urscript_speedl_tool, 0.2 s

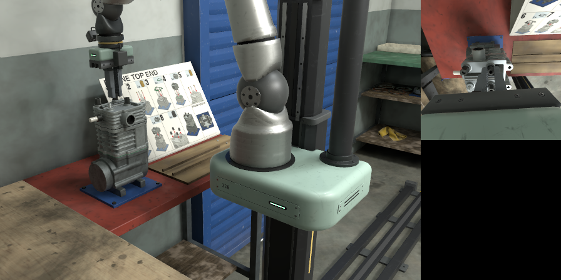R -259 264 1089, 0 100 -1, 61 1 79, 12. Base. Camera 1273, 0 35 94, 100 1 0

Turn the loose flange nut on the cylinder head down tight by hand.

speedl(in_tool([-0.002, -0.002, 0.000, -0.04, 0.02, 2.03]), a=5)
rq_move(255)
set_base([0.000, 0.000, 0.00])
